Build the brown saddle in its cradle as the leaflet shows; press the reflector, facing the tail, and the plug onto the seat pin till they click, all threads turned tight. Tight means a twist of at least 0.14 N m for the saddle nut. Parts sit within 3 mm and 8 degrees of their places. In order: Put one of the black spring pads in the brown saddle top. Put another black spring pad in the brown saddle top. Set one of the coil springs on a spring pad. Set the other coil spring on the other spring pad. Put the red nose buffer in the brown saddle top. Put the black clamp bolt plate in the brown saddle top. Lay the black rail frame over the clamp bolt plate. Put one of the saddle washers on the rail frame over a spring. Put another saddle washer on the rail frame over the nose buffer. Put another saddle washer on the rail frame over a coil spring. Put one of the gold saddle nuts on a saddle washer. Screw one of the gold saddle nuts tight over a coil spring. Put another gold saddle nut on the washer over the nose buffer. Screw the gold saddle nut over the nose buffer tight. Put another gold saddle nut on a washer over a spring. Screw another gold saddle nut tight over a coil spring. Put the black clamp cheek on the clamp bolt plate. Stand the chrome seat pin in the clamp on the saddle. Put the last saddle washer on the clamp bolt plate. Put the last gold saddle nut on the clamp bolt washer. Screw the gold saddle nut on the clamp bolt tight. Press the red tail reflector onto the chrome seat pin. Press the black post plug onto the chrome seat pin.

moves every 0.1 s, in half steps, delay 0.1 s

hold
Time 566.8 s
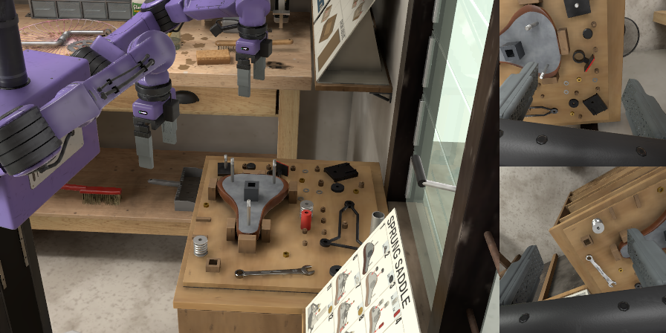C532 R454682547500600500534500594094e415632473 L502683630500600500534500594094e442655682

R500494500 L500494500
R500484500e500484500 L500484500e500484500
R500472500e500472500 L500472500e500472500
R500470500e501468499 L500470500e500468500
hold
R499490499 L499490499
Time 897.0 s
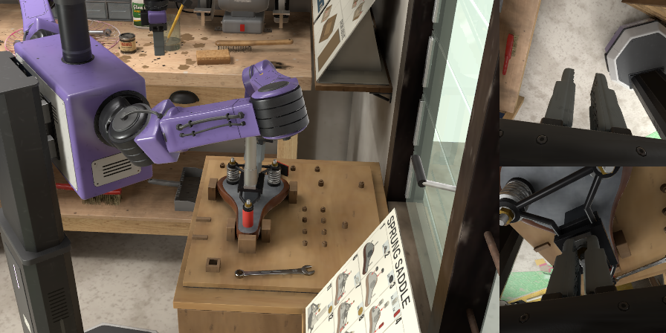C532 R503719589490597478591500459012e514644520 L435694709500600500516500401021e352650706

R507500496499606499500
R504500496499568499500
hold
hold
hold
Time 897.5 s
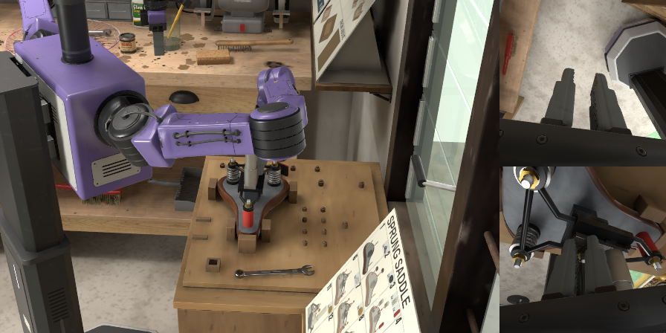C532 R504719588478597489545500411012e513649512 L435694709500600500516500401021e352650706

hold
hold
R503500500500498500510
R503500500500498500507
hold
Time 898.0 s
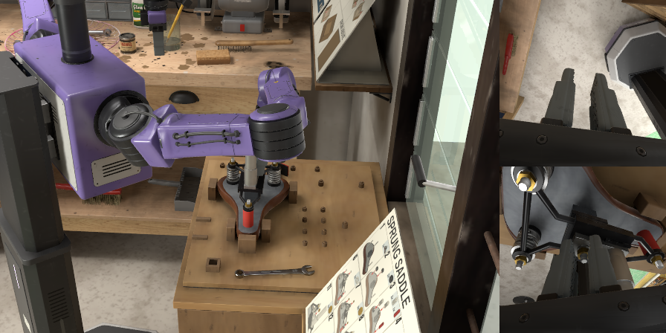C532 R504719588478597489543500410022e513649512 L435694709500600500516500401021e352650706

hold
R500500500500496500500
R499500501500476500500
R499500501500450500500
R497500503501412499500
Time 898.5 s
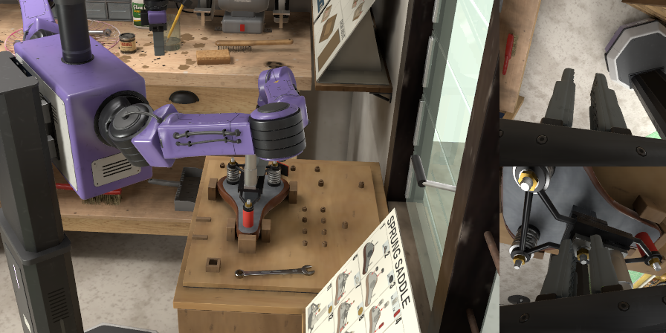C532 R504719588478597488549500413019e513649512 L435694709500600500516500401021e352650706

R496500504501382499500e507472548
R493500504500360500500
R491500503499350499500
R491498503499346499500
R492498500500346500500
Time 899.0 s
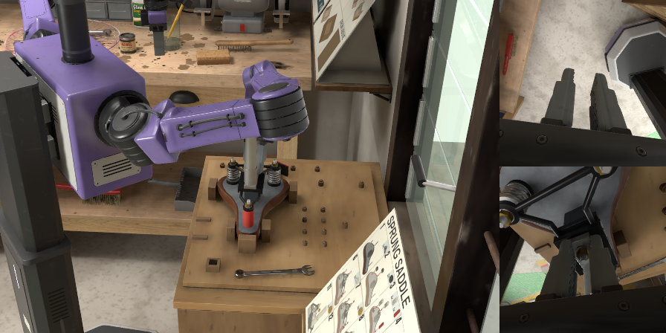C532 R503719589495597477597500477019e514644521 L435694709500600500516500401021e352650706

R492498497500344500500
R493500496499348501500
R493500496499368499500
R496500496499394499500
R497500497500432500500
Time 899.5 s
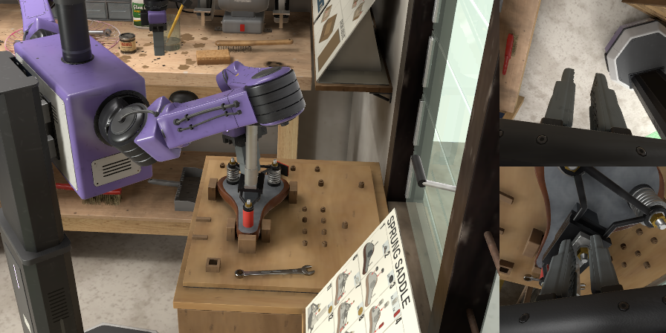C532 R502719589517597482573500569019e512637522 L435694709500600500516500401021e352650706

R499500499500464500481
hold
hold
hold
hold
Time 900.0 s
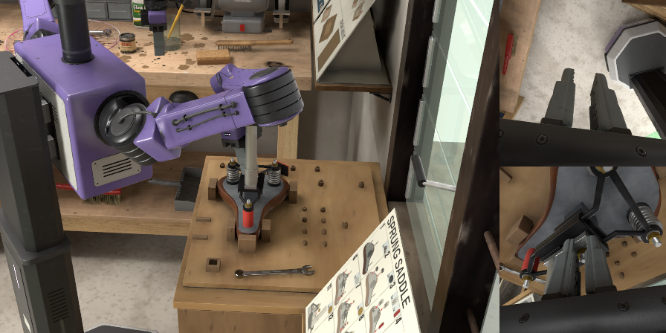C532 R502719588521597487556499583012e511636520 L435694709500600500516500401021e352650706

hold
R500500500499524501500
R501500501499550501500
R503500503500590500500
R506500503500620500500e515522522
R507500504500640500500
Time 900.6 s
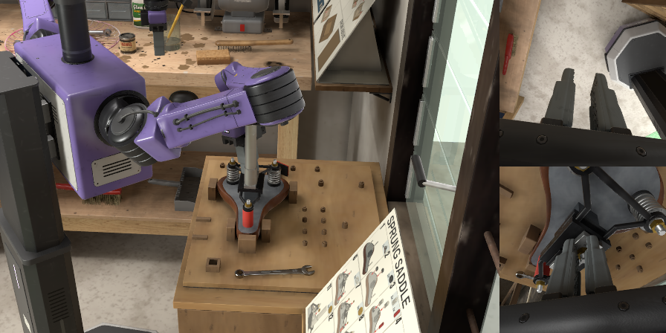C532 R502719589515597481577500564012e512636522 L435694709500600500516500401021e352650706

R508500503500650500500
R508500500501652499500
R510500499499654499500
R509500497499654499500
R509500497499652499500
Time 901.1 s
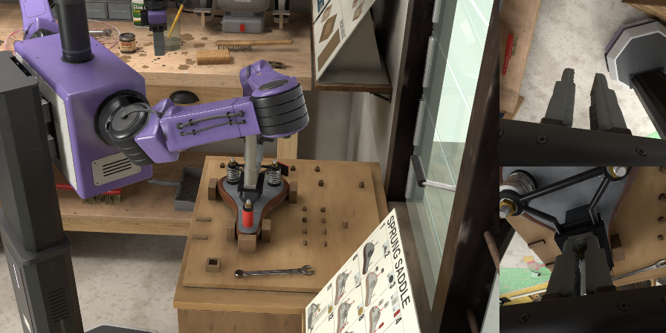C532 R503719589492597477595501469012e514643522 L435694709500600500516500401021e352650706

R507500496497634500500
R507500496497606500500
R504500496499568499500
hold
hold
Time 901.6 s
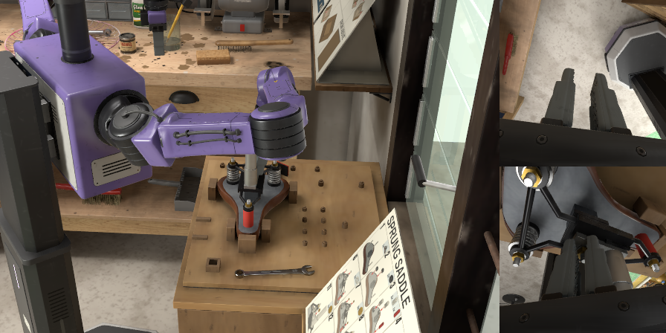C532 R504719588478597489547500412012e514649513 L435694709500600500516500401021e352650706

hold
hold
hold
R503500500500500500510
R503500500500500500507
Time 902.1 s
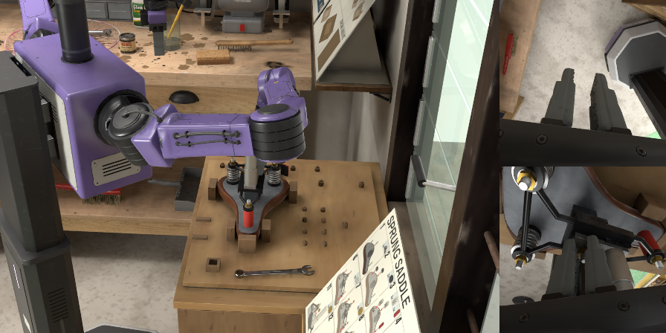C532 R504719588478597490544500410012e513650512 L435694709500600500516500401021e352650706

hold
hold
R499500499499494499500
R499500501499476499500
R499500501500450500500
R497500503500412500500e508480540
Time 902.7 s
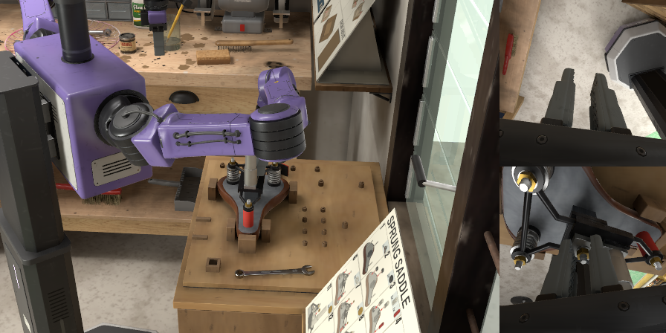C532 R504719588479597489546500411019e513649512 L435694709500600500516500401021e352650706

R496500504500380500500
R493498504500360500500
R493498504500350500500
R490498501500346500500
R492500500500344500500
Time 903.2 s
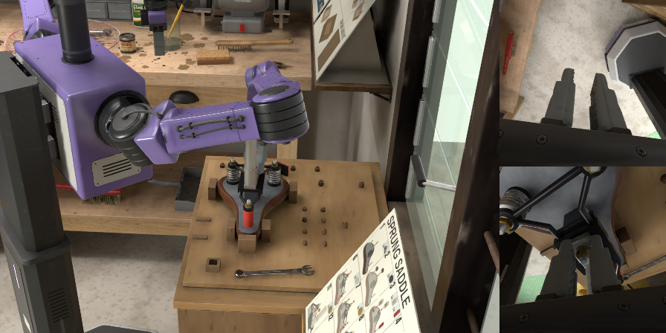C532 R503719589492597477594500467019e514644521 L435694709500600500516500401021e352650706

R492500497499344499500
R493500496499348499500
R493500496499368499500
R494498497499396501500
R497498497499434501500
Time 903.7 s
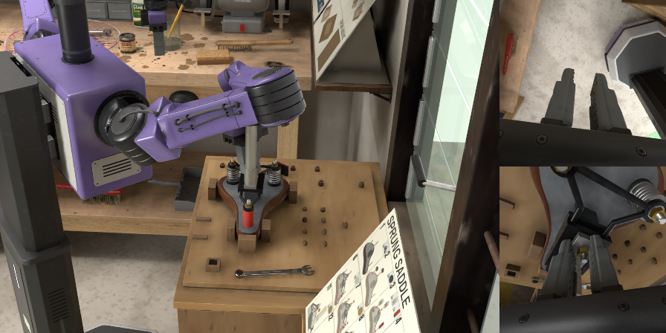C532 R502719589516597482577499563019e512637522 L435694709500600500516500401021e352650706

R499500499500464500481
hold
hold
R500500500
hold
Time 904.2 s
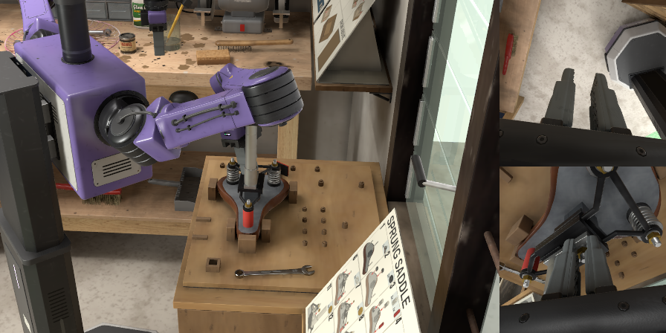C532 R501719588521597487555500583012e511636520 L435694709500600500516500401021e352650706

hold
R501500501500524500500
R501500501500552500500
R503500503500590500500e514516523
R506500503500620500500
R507500504500640500500
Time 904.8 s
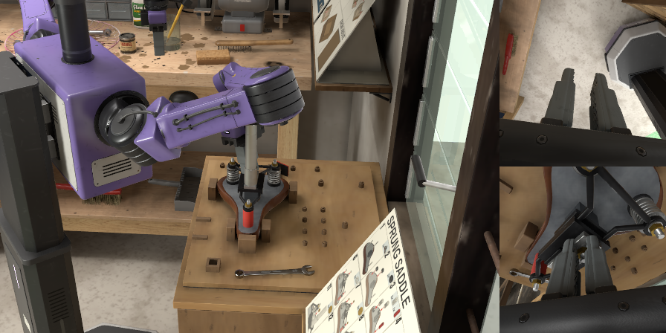C532 R502719589517597482572500569012e512636522 L435694709500600500516500401021e352650706

R508500503500650500500
R508500500501654499500
R510500499500654497500
R509500497499654499500
R509500497500650500500
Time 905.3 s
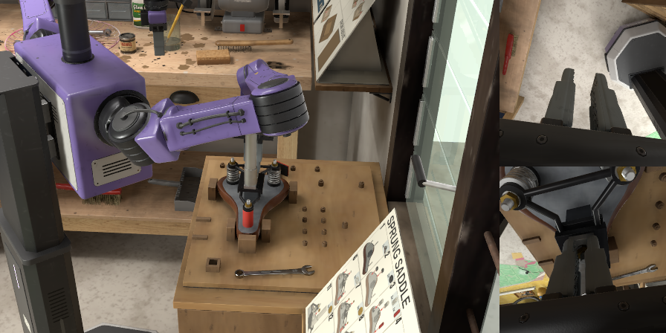C532 R503719589494597476598500478012e514643522 L435694709500600500516500401021e352650706

R507500496500632500500
R506500494499606499500
R504500496499568499500
hold
hold
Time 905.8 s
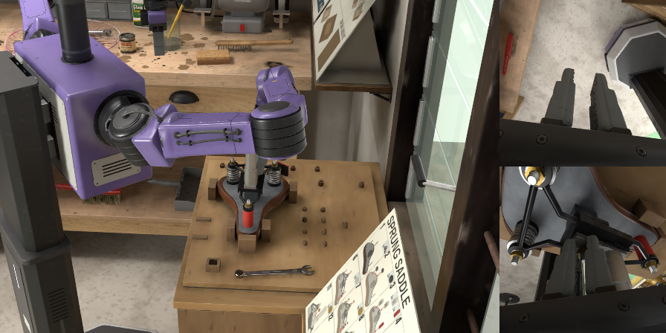C532 R504719588478597488549500413012e514649513 L435694709500600500516500401021e352650706

hold
hold
hold
R503500500500498500510
R503500500500498500507
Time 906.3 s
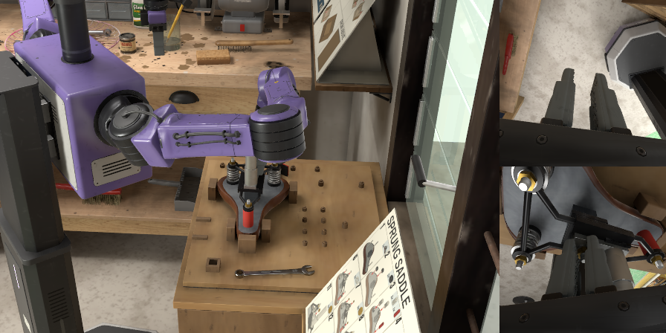C532 R504719588478597489543500410012e513650512 L435694709500600500516500401021e352650706

hold
hold
R499500499500496500500
R499500501500476500500
R499500501500450500500
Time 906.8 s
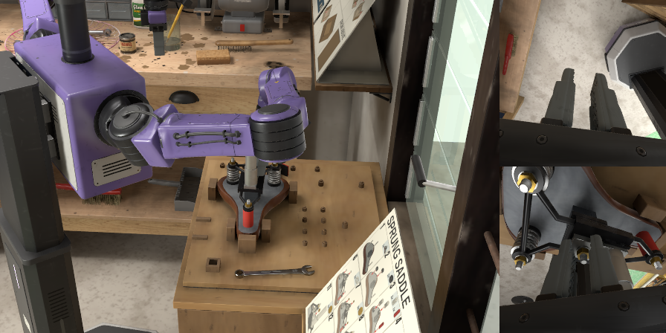C532 R504719588478597489545500411019e513650512 L435694709500600500516500401021e352650706

R496500504500412500500
R496500504500382500500
R493500504500360500500e506468550
R491500503500350500500
R492500500500346500500
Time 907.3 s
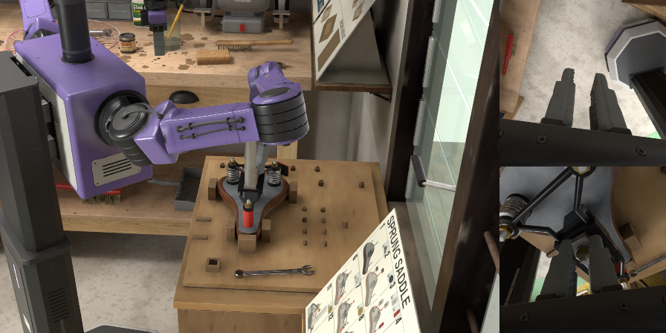C532 R503719589489597478590500457019e515645519 L435694709500600500516500401021e352650706

R492498500500346500500
R493498498500344500500
R492498497500348500500
R493500496500368500500
R496500496500396500500
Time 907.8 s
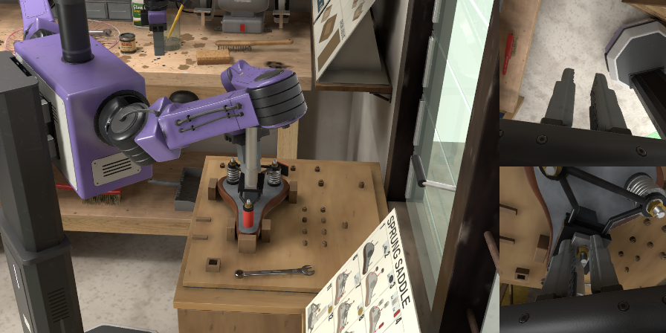C532 R502719589514597480583500556019e513638523 L435694709500600500516500401021e352650706

R497500497500432500500
R499500499500464500481
hold
hold
hold
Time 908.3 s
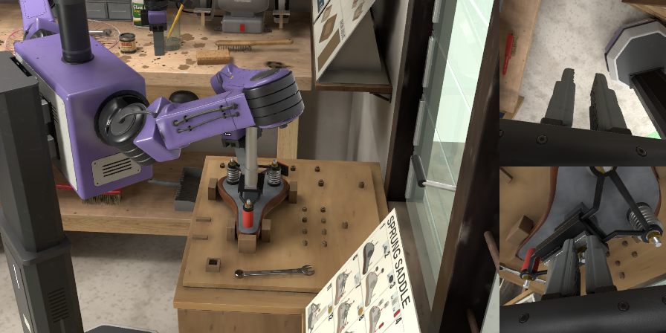C532 R502719588520597487556500583012e511636520 L435694709500600500516500401021e352650706

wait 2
R500500500500524500500
R501500501500550500500
R503500503500590500500
R506500503500620500500
R507500504500640500500
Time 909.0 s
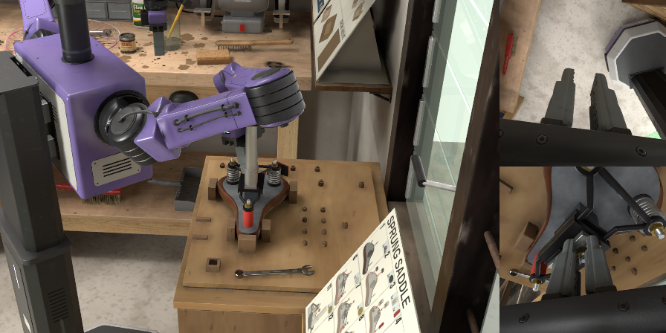C532 R502719589517597483572500569012e512637522 L435694709500600500516500401021e352650706

R508500503500650500500
R508500500499652499500
R508500500499654499500
R509500497499654499500
R509500497500650500500e498548446
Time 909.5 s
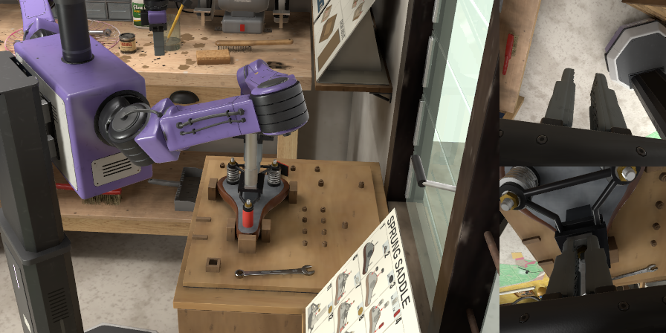C532 R503719589494597476598500478012e514642522 L435694709500600500516500401021e352650706

R507500496500632500500e494544445
R506500494499606499500e493536452
R504500496499568499500
hold
hold
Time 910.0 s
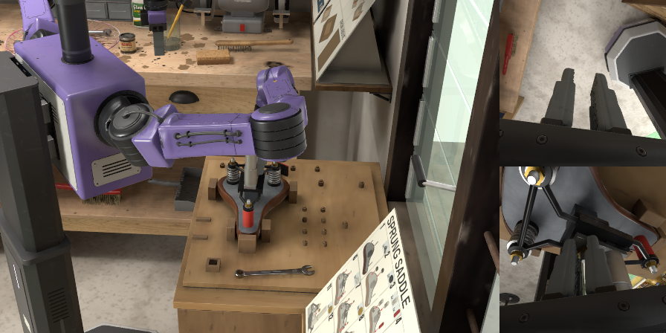C532 R504719588479597488549500413012e514650512 L435694709500600500516500401021e352650706

hold
hold
hold
R503500500500500500510
R503500500500498500507
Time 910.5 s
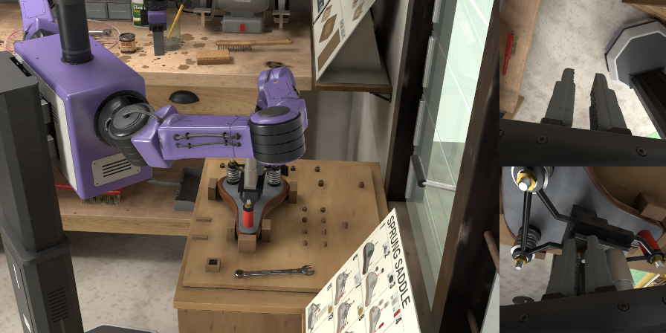C532 R504719588478597489544500410012e513651512 L435694709500600500516500401021e352650706

R501500499500494500500
R499500501500476500500
R497500503500450500500
R496500504500412500500
R496500504500380500500
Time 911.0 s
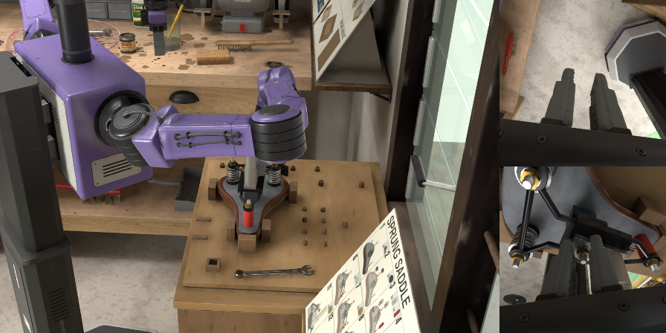C532 R504719588479597487552500415019e514650513 L435694709500600500516500401021e352650706

R493500504500360500500
R491500503499350499500
R492498500500346500500
R493498498500344500500
R493500498500344500500
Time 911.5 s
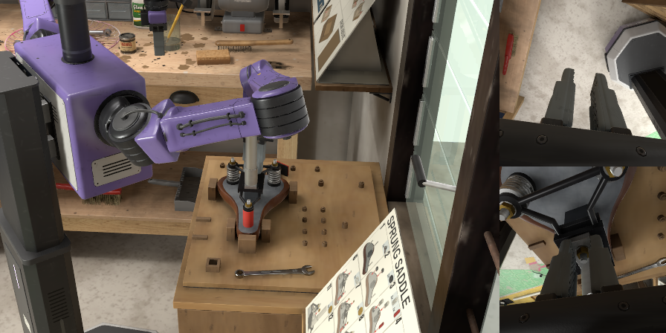C532 R503719589497597476599500487019e514642522 L435694709500600500516500401021e352650706

R493500498500348500500
R493500496500368500500
R494498497500396500500
R497498497499434499500
R499500499499464499481
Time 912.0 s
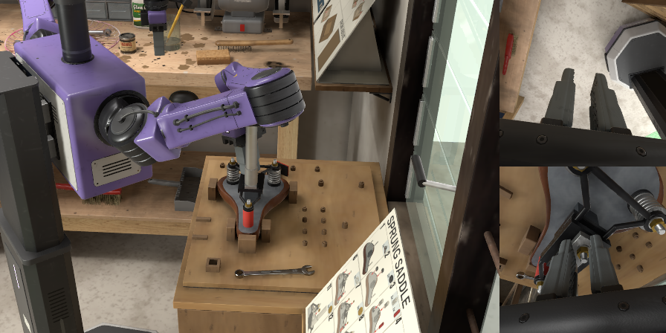C532 R502719589518597484568500573019e512637521 L435694709500600500516500401021e352650706

hold
hold
hold
hold
hold
R500500500501520501500
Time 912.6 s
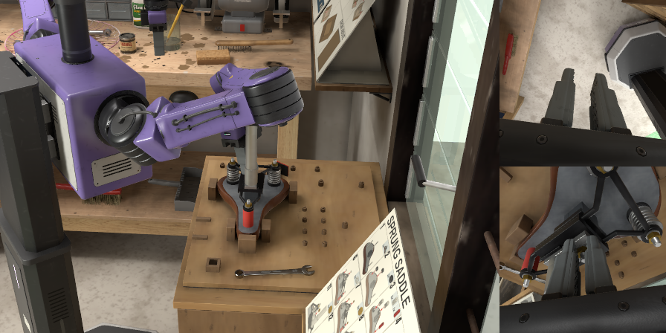C532 R502719588521597486555500583012e511636520 L435694709500600500516500401021e352650706

R501500501501544501500
R503500503501576501500
R504500504500602500500e515520519
R506500503500620500500
R506502503500628500500
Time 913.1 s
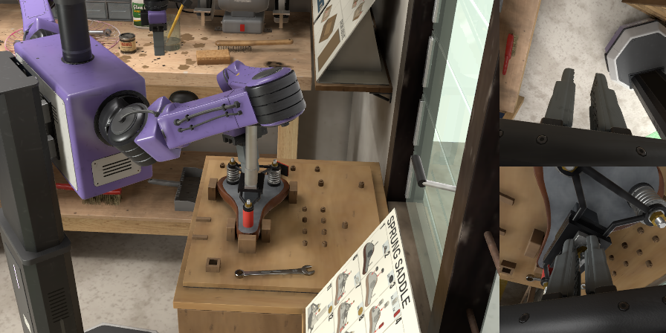C532 R502719589513597479584500554012e512637523 L435694709500600500516500401021e352650706

R507502502500630500500
R507502502500630500500
R507502499500630500500
R507502499500628500500
R507502499500610500500
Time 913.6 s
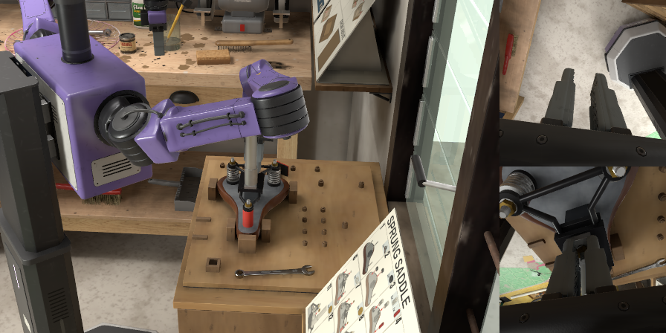C532 R503719589492597477595500470012e515643522 L435694709500600500516500401021e352650706

R506500497499590499500
R506500497500568497500
R504500499501554499500
R504500499500544500500
R504500499500540500500
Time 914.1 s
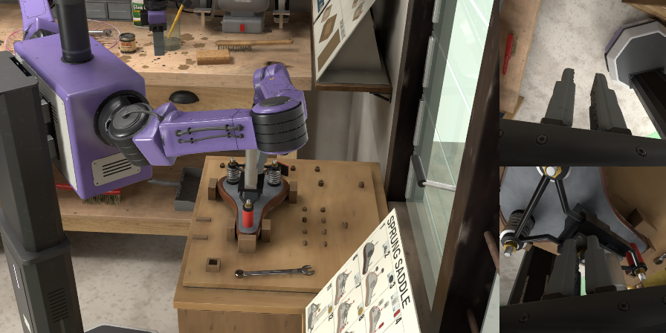C532 R504719589481597484565500424012e514648516 L435694709500600500516500401021e352650706

R504500499500540500500
R504500499501538499500
R504500499501528499500
hold
hold
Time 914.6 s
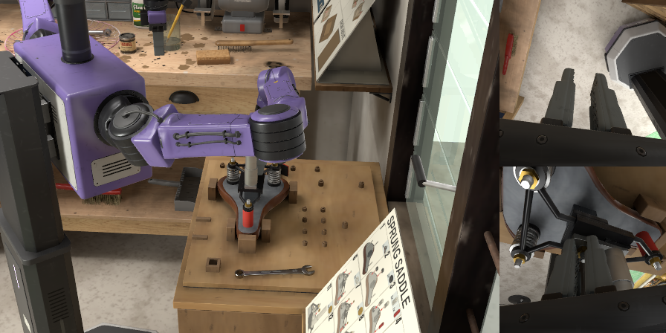C532 R504719588478597489545500411012e514650512 L435694709500600500516500401021e352650706

hold
hold
R501500499500500500500
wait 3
R501500499500498500510
R501500499500498500507
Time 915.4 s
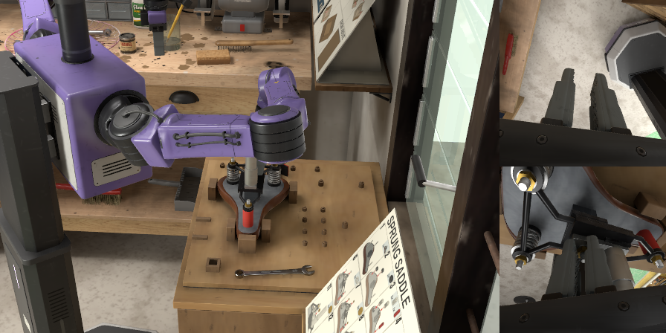C532 R504719588477597489543500410012e513650512 L435694709500600500516500401021e352650706

hold
R500500500
hold
R499500501501480499500
R500500503501456499500
R498500504501418499500
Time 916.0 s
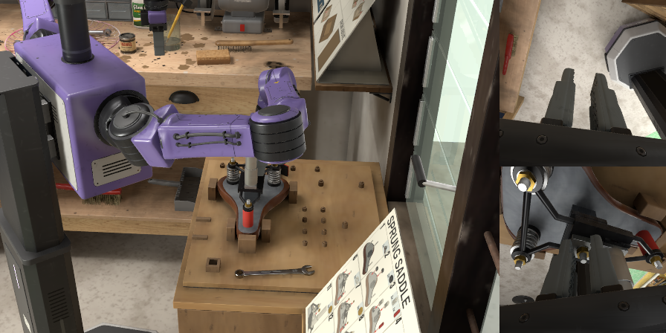C532 R504719588478597489545500411019e513650512 L435694709500600500516500401021e352650706

R497500506500386500500
R493500504499362499500
R493500504500350500500
R492500500500346500500
R493498498500346500500
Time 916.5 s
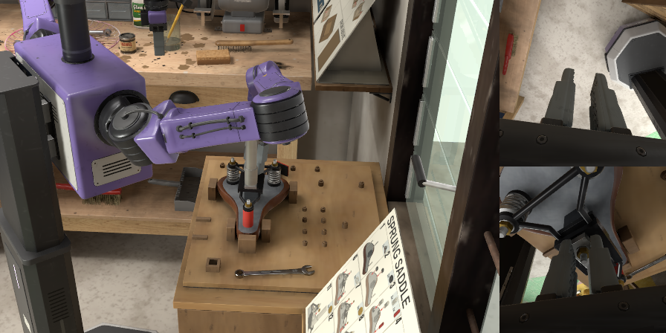C532 R503719589491597478593500463019e515644520 L435694709500600500516500401021e352650706

R492498497499346499500
R492498497499346499500
R493500496499364499500
R494500497499388501500
R497500497499426501500
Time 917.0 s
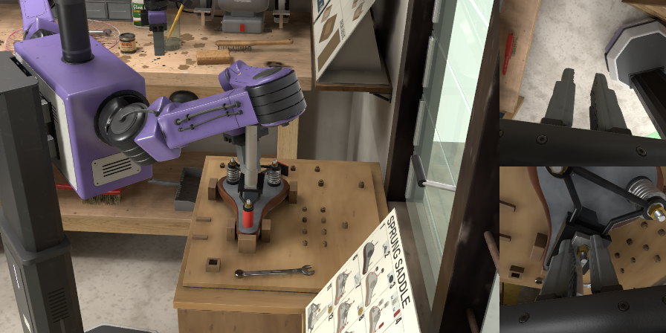C532 R502719589515597481580499560019e512637523 L435694709500600500516500401021e352650706

R499500499500458500481
R500500500500482500500
hold
R500500500
hold
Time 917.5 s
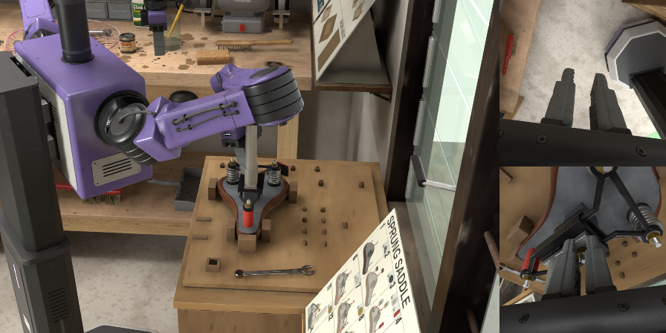C532 R501719588520597486556500583012e511636520 L435694709500600500516500401021e352650706

hold
R500500500500516500500
R501500501500532500500
R501500501500544500500
R501500501500548500500e508512512
R501500501500542500500
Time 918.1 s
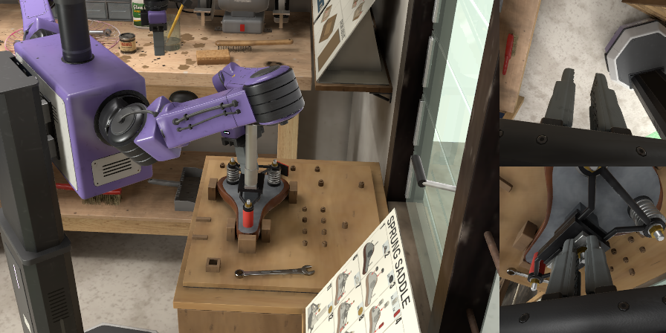C532 R502719589518597483568500574012e512636522 L435694709500600500516500401021e352650706

R501500501500532500500
R501500501500524500500
R501500501500520500500
R501500501500520500500
R500500500500498500500
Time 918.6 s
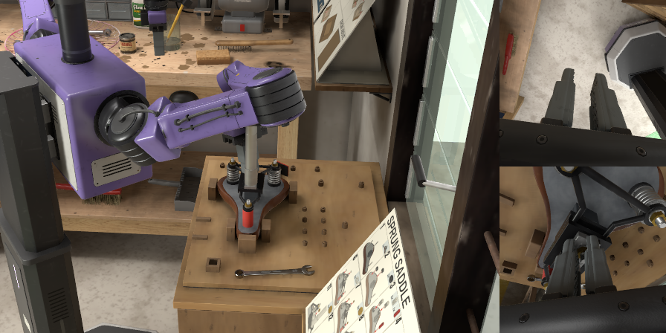C532 R502719589515597480581500559012e513637523 L435694709500600500516500401021e352650706

hold
hold
hold
R500500500500498500500
R500500500500498500510
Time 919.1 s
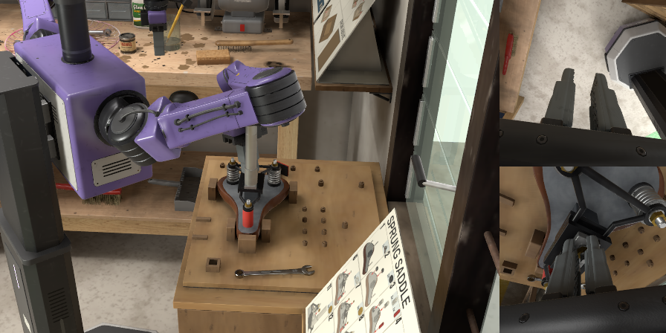C532 R502719589515597480580500560012e513637523 L435694709500600500516500401021e352650706

R500500500500500500507
hold
R500500500500500500500
R500498500
R500482503
R500460508
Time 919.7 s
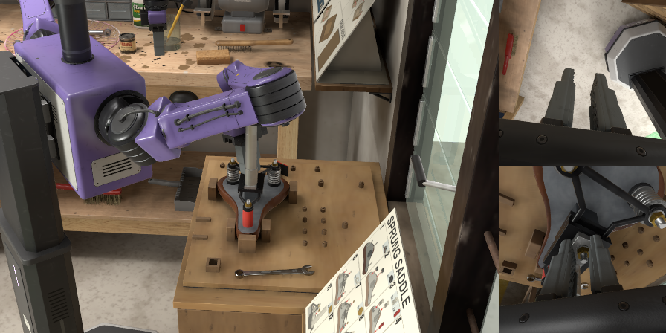C532 R502719589515597480580500560019e513637523 L435694709500600500516500401021e352650706

R501436527
R502420545
R503398547
R502378534
R501360518
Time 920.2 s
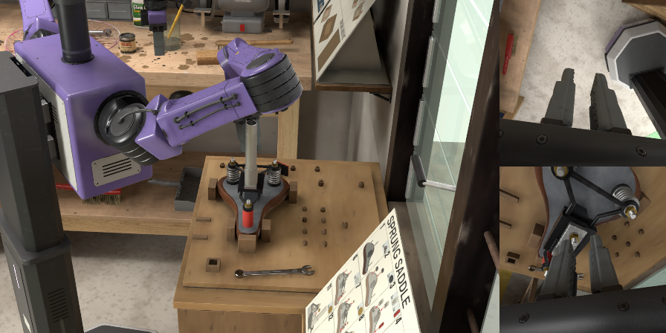C532 R502705595515597480580500560019e511632526 L435694709500600500516500401021e352650706

R500352506
R499362501
R499382499
R499418499
hold
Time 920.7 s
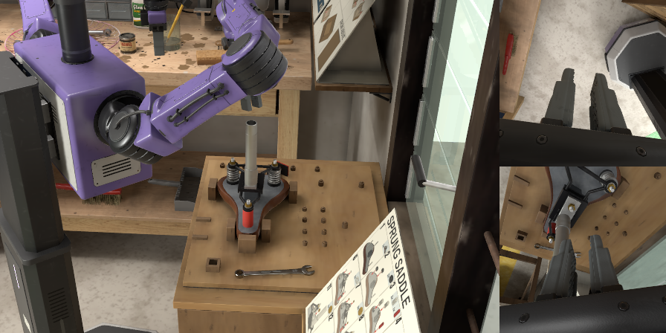C532 R502679596515597481580500561019e503621524 L435694709500600500516500401021e352650706

hold
hold
R500498500
hold
hold
R500500500 B500500494
